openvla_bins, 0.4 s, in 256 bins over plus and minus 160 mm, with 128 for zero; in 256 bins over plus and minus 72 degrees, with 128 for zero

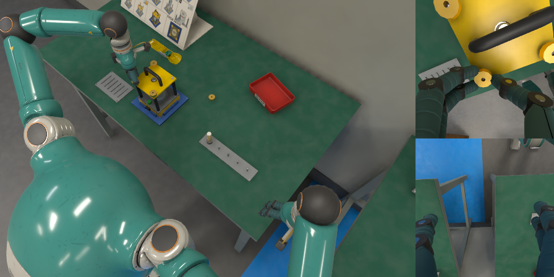R 202 223 739, 2 44 90, -76 -57 30, 126, tips 0 -75 146, 12 74 147, -12 74 147. L -253 -208 1030, 2 45 89, 39 82 -42, 15, tips 0 17 144, 12 -16 146, -12 -16 146. Base. Camera 968, -2 -46 -89

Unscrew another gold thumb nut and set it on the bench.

128 128 128 128 128 128 255 128 128 128 128 128 128 128 128 128 129 127 129 126 90 53 0 128 127 127 128 129 128 128 129 128 128 128 128
